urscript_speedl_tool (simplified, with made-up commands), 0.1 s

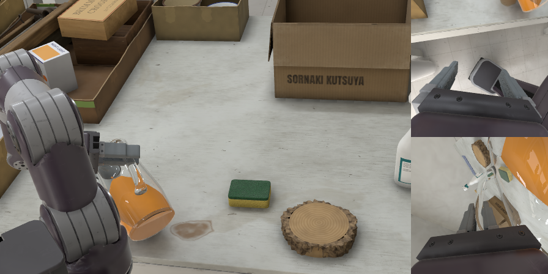R -229 784 1054, 96 24 13, -27 88 39, 19. L -571 806 848, 33 90 28, 81 -12 -57, 94. Camera 993, -6 58 81, 100 10 0

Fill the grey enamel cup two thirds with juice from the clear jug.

right: speedl(in_tool([-0.020, 0.000, -0.007, 0.08, 0.02, -0.14]), a=5)
right: rq_move(226)
left: speedl(in_tool([0.000, 0.000, 0.000, 0.00, 0.00, 0.00]), a=5)
left: rq_move(0)
